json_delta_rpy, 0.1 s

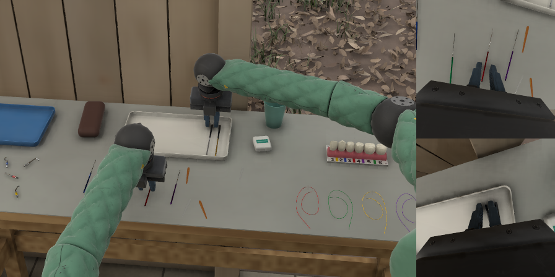R 980 -623 19, 14 -21 -97, -84 -54 -1, 14. L 913 -291 36, 22 -34 -92, -84 -54 0, 18. Camera 27 538 1069, 51 -62 -59, -77 -64 0

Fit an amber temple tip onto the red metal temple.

{"right": {"position": {"x": -1.6, "y": 4.0, "z": 9.3}, "grip": 0.25}}
